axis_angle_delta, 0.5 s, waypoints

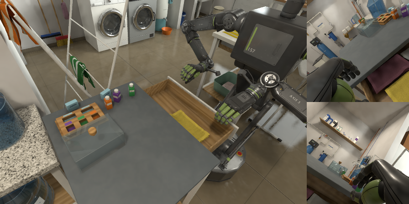R 307 -235 909, 84 5 -54, 54 1 84, 12, tips 15 33 125, 21 60 126, 4 60 125, -12 61 122, -28 63 109. L 408 71 947, 23 -9 -97, -96 16 -24, 59, tips 15 -10 124, 21 -84 125, 4 -84 126, -13 -83 122, -28 -86 109. Base. Camera 982 241 1495, -48 -53 -70, -78 62 6

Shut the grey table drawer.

right position: -6.9 -2.2 -4.0; rotation: -0.02 -0.98 -0.18 14.2; gripper: 1.2; thumb: 0.0 0.0 0.0; index: 0.0 0.0 0.0; middle: 0.0 0.0 0.0; ring: 0.0 0.0 0.0; little: 0.0 0.0 0.0
left position: 0.6 1.1 1.8; rotation: 0.33 -0.94 0.00 2.3; gripper: 6.0; thumb: 0.0 0.0 0.0; index: 0.0 -0.1 0.0; middle: 0.0 0.0 0.0; ring: 0.0 0.0 0.0; little: 0.0 0.0 0.0
base: 0.0 0.0 0.0
